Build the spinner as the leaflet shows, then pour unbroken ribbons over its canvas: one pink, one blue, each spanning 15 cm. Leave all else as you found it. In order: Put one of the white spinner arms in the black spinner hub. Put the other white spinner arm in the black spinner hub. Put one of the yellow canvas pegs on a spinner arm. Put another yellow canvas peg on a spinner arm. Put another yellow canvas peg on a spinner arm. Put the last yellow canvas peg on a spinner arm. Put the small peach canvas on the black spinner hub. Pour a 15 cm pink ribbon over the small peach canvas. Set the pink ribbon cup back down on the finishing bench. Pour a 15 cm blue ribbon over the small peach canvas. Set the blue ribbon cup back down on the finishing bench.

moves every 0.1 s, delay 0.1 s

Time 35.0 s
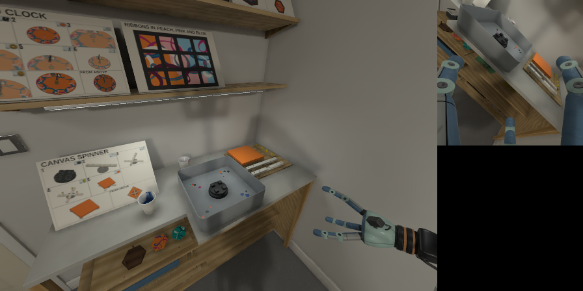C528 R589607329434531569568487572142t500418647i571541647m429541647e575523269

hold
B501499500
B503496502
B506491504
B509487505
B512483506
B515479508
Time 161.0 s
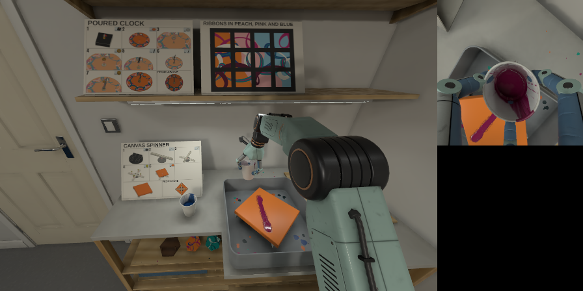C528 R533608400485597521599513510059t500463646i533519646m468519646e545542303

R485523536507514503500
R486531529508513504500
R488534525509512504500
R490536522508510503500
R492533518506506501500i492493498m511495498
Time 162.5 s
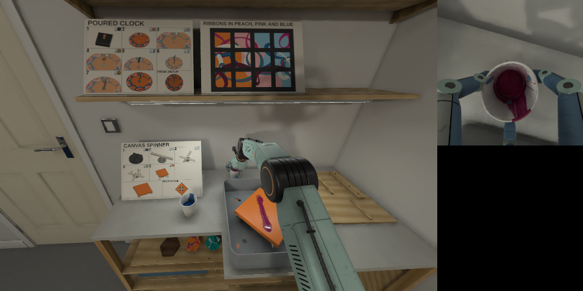C528 R524637425487591540596521484059t500463646i534519646m467518646e541559316

hold
hold
hold
hold
hold
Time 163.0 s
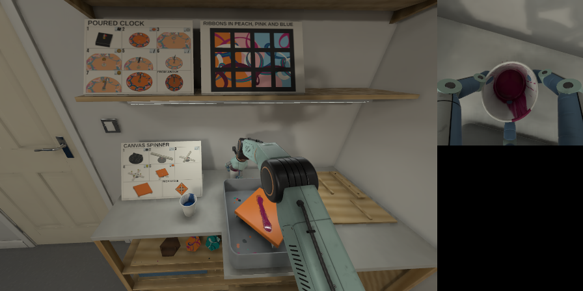C528 R524637424487591540596521484059t500463646i534519646m467518646e541559316

hold
Rt500507499i490495498m510495497
hold
hold
hold
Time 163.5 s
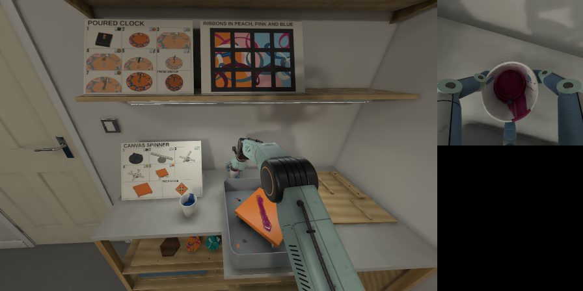C528 R524637424487591540596521484059t500463646i533519646m467518646e541559316

hold
hold
hold
hold
hold
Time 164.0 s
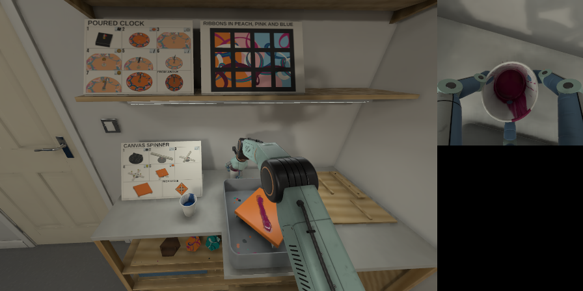C528 R524637424487591540596521484059t500463646i533519646m467519646e541559316

Rt500504499i493496498m507496498
Rt500501500i498499500m502499500
Rt500499500i501501500m499501500
Rt500497500i503502500m497502500
Rt500494500i504503500m496503500
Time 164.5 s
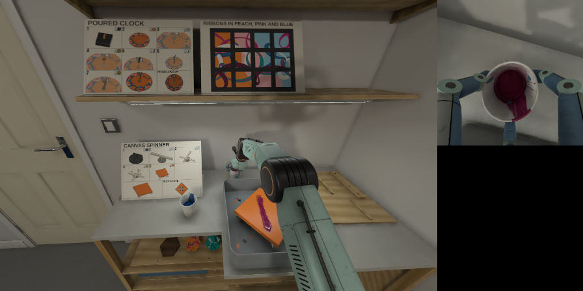C528 R524637424487591540596521484062t500462647i535520647m466519647e541559316

Rt500483500i513508500m487508500
Rt500486500i511506500m489506500
Rt500492500i507504500
hold
hold
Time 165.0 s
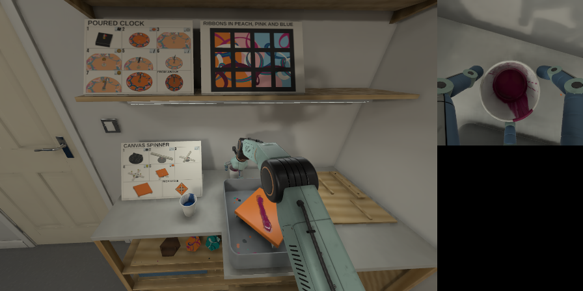C528 R524637424487591540596521484090t500447647i546526647m455526647e541559316

hold
hold
hold
hold
R500497500
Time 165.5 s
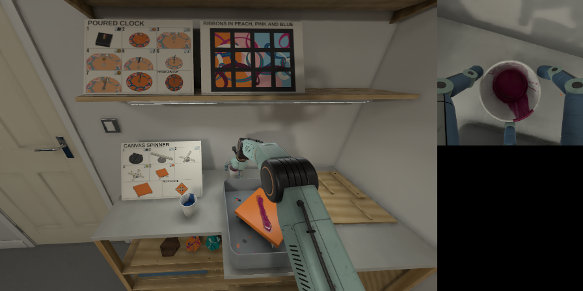C528 R524637424487591540596521484091t500447647i546527647m454526646e541559316

R500487500
R499475499
R495467494500499500500
R488465488500498500500
R477472477500495500500
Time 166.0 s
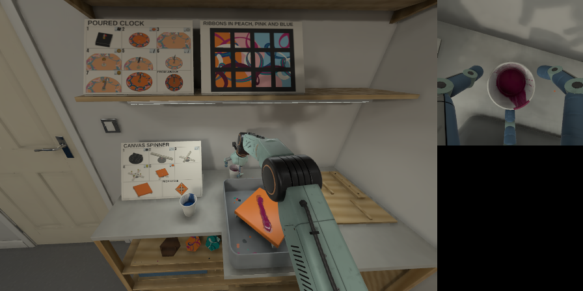C528 R522626423486591540597521485091t500447647i546527647m454526646e540553312

R468482467500493500500
R463486463499492500500
R463488462499492500500
R463491462499492500500
R464492462499492500500
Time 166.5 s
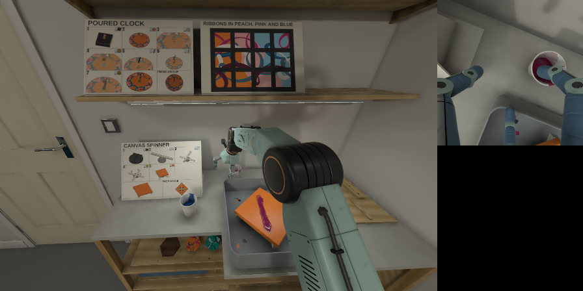C528 R504616404481591538598521498091t500447647i546527647m454526646e535538297

R466495464500492500500
R467498466500492500500
R468500467499493500500
R469502469499493500500
R469503468499493500500
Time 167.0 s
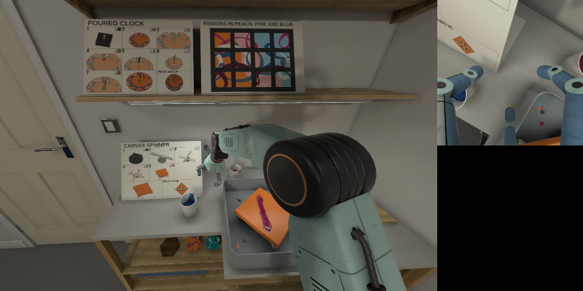C528 R486615385477591535597520512091t500447647i546527647m454526646e531530286

R469503468499493501500
R469504469499493501500
R471504471500493500500
R476503476500495500500
R482502481499496501500
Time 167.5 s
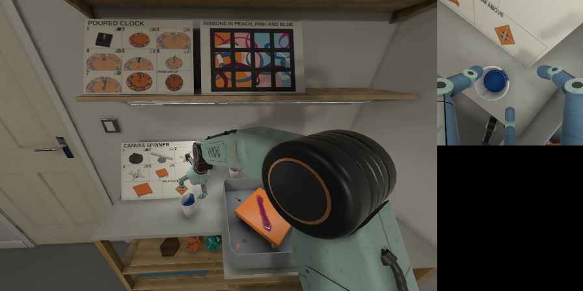C528 R471617370473591532595520523091t500447647i546527647m454526646e529528280

R491501490
R498501497500499500500
hold
R500500501
R500502501
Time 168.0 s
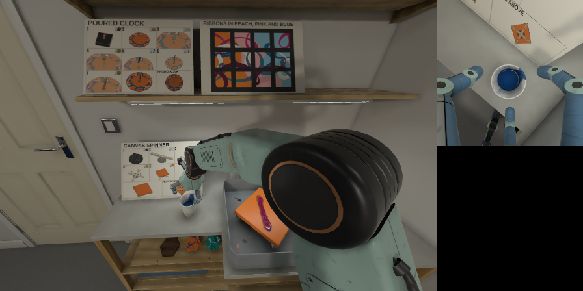C528 R466617364471591531594521527091t500447647i546527647m454526646e529527279

R499510500
R498519499
R498523499
R499526499
R499526500500499501500
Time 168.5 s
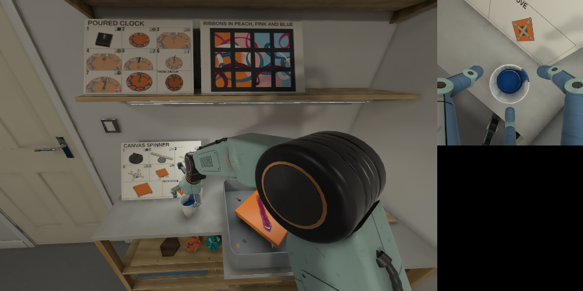C528 R465626364471591531594521527091t500447647i546527647m454526646e526529282

R499525500
R500521500500500500500
R500516500
R500509500
hold
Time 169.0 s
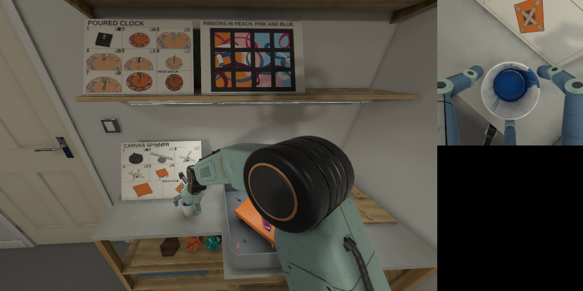C528 R465636364471591530594521527091t500447647i546527647m454526646e524532285

R500500500
hold
Rt500505500i496498500m505498500
hold
Rt500505500i496498500m505498500
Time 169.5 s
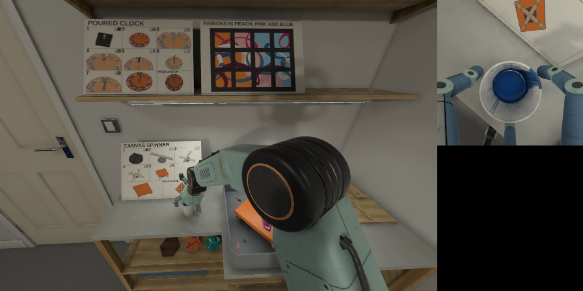C528 R465637364471591530594521527086t500449647i545526647m456526646e524532286

Rt500505500i496497500m504497500
Rt500505500i496497500m504497500
Rt500505500i496497500m504497500
Rt500505500i496498500m504498500
Rt500505500i495498500m504498500
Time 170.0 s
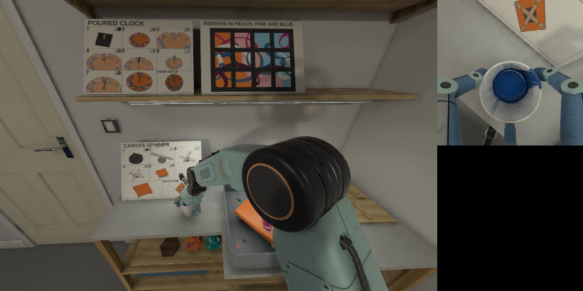C528 R465637364471591530594521527073t500456647i539522647m461522647e524532286

Rt500505500i495498500m504498500
Rt500502500i495497500m504498500
Ri499499500m501500500
Rt500504499i495497499m505497499
Rt500508498i491495498m509495498
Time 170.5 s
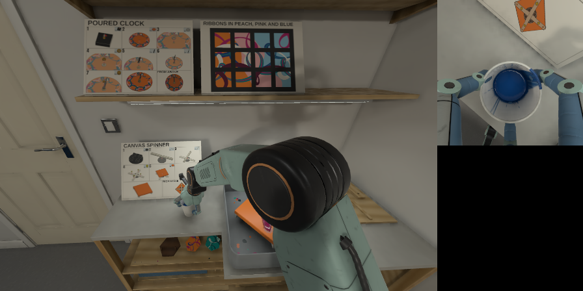C528 R465637364471591530594521527065t500460647i536521647m465520647e524532286

Rt500510498i488493497m512493497
Rt500509498
hold
hold
R503490499
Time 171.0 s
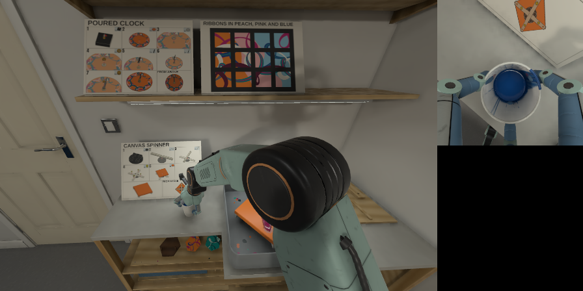C528 R465637364471591530594521527061t500463646i534520646m466520646e524532286

R507479497
R511469496499499499500
R516463495498498498500
R521462494496496496500
R526461492494494493500
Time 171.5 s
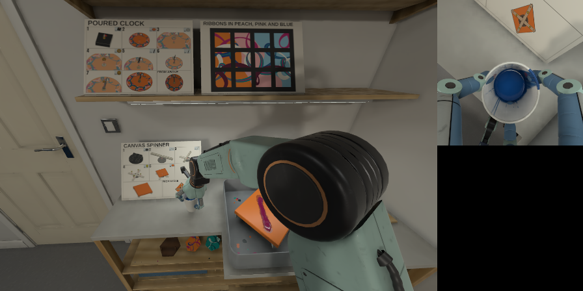C528 R471623362472592528594520529060t500463646i533519646m466520646e531526278

R531465491493493492500
R536470490493493492500
R541482488494492492500
R544492486494492491500
R546498486494493491500
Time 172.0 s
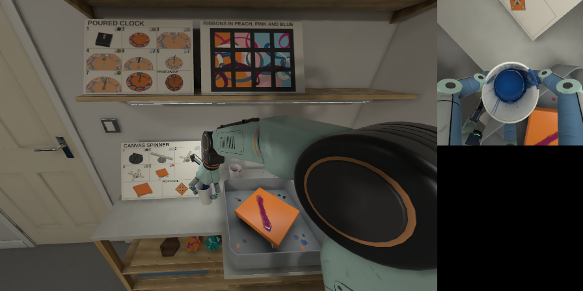C528 R490608356482597514591511540060t500464646i533519646m466519646e537522271

R546501486495494491500
R547501485495493491500i490496498
R547501485495493491500
R547501485495493491500
R546501486495493491500
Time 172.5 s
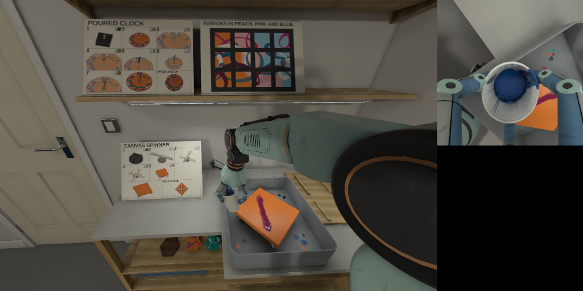C528 R516608348496600504586501551059t500464646i532519646m466519646e542519265

R546500485495493491500
R547501485495493491500
R546502485495493490500
R545504486495493489500
R543507487494493487500
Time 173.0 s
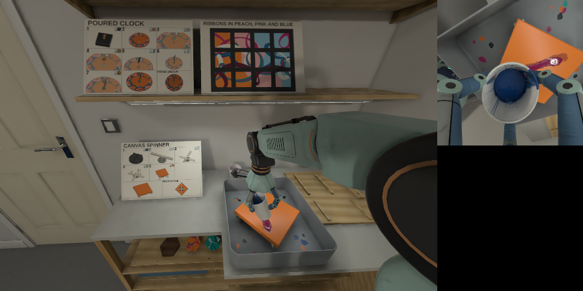C528 R541609339512599496578493562059t500464646i532519646m466519646e544517260

R541510487494493485500
R537512488495494483500
R533513490495494483500
R528512491496495485500
R522511493497496487500
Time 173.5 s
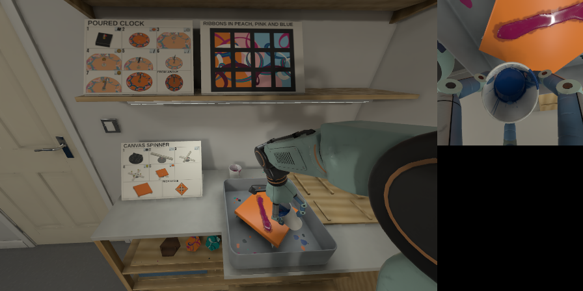C528 R562615333539592490566480572059t500464646i532519646m466519646e544518262

R511508496497497489500t500506499m512495497
R502505500497499490500
R499503501498500491500
R498502501499500493500
R498501500499500495500
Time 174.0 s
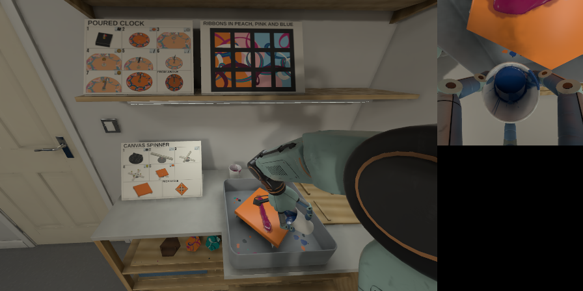C528 R567618331555582487559472575060t500464646i533519646m466520646e543519267

R499501500499500497500
R500501500
hold
hold
hold
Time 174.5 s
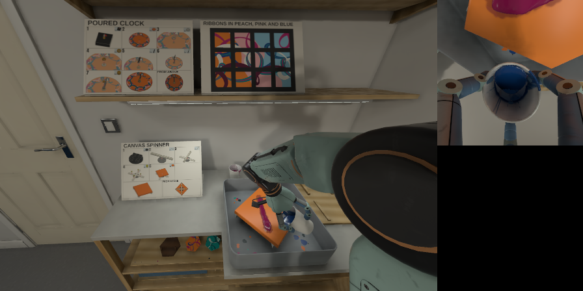C528 R567618331558580486558470576060t500463646i532520646m467520646e542520269

hold
Rm511493497
hold
hold
hold
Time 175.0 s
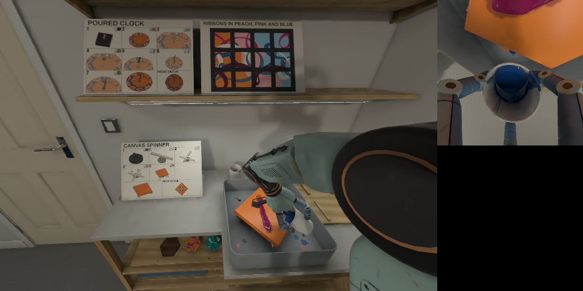C528 R567618331558580486558470576059t500463646i532520646m467520646e542520269

hold
hold
hold
hold
hold
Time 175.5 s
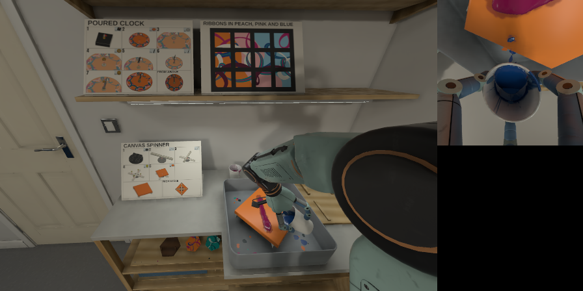C528 R567618331558580486558470576059t500463646i532520646m467520646e542520269

R496500500500500497500
R493501499500500495500
R494501500
R498500501499500499500i492495498m510493497
R499500507
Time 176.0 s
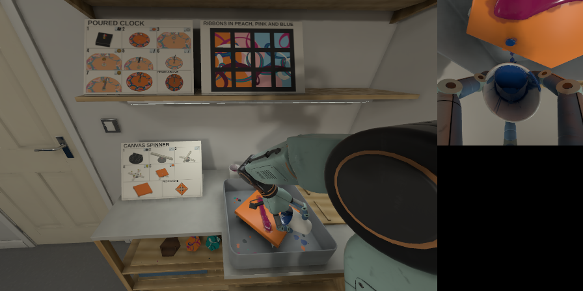C528 R565618331562577486557468576059t500463646i532520646m467520646e541521270

R498500514
R498500517500500499500
R499500517
R500499516500500499500
R500499516
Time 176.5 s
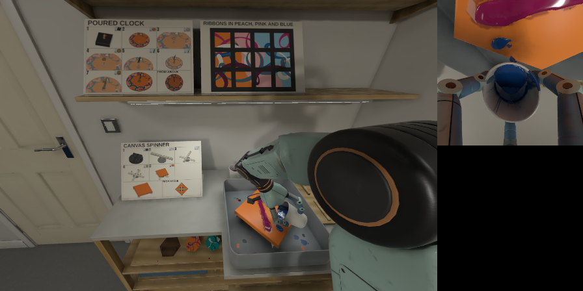C528 R564618338563577485557468576059t500463646i532519646m467519646e540523276

R500500516500499499500
R500500516
R500500516500500499500
R500500516
R500500517
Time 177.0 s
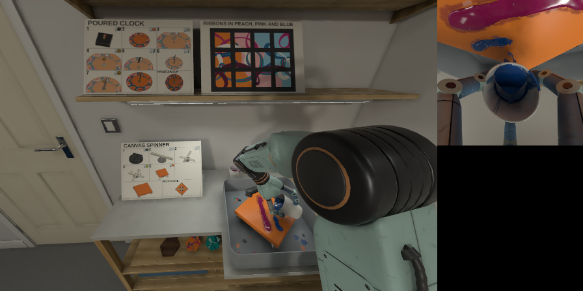C528 R564618348564576485556467576059t500463646i532519646m467519646e539528284

R501499516500500499500
R501500516m511492496
R500500516
R500500516500499499500
R500499516
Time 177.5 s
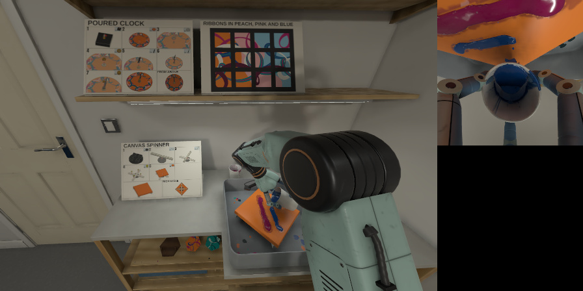C528 R564618356564575485556467576059t500463647i533519646m467519646e538531289

R500499516500500499500
R500500517
R500500517500500499500
R500500516
R500500516
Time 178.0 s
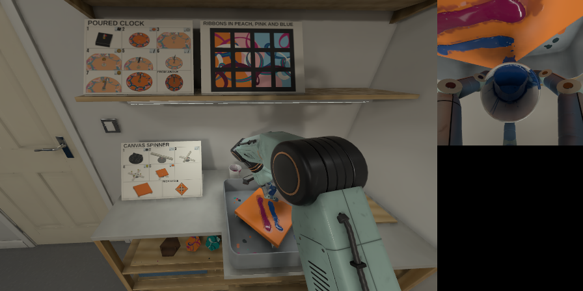C528 R564618366566574485555467576060t500463646i533520646m467518646e538538297

R500500515
R501499509502499505500i491494498m511495497
R503499502503500511500
R505497498503500514500
R504496499503500514500
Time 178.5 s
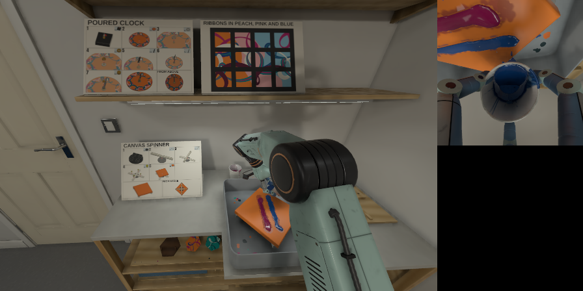C528 R565618371560579486558469576060t500463646i534519646m467518646e539538299

R502497500502500508500
hold
hold
hold
R505498499501500504500
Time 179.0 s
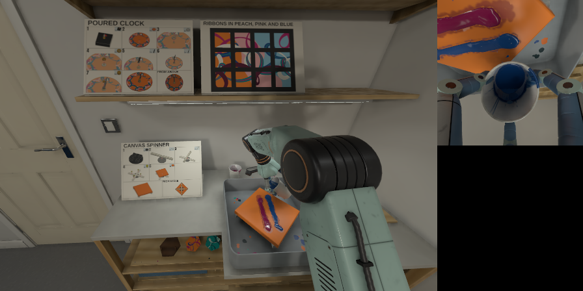C528 R565617371549586489561475575059t500463646i534519646m467519646e542536296

R510497498502500508500
R507494498503500511500
R497493499503501513500
R481493498504504515500
R467492497505506516500
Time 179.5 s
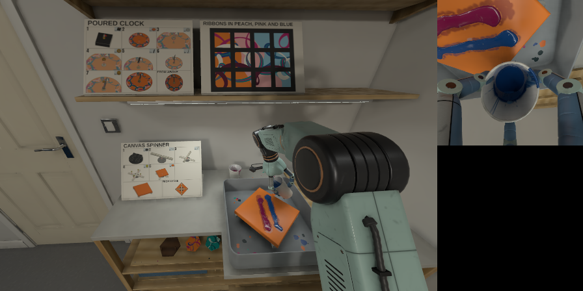C528 R565615370532594492566483573059t500463646i534519646m467519646e546531291

R460492497506507516500
R459492497506507516500
R458492496505507516500
R457492496505507516500
R453494496506507516500i490496497m510494497
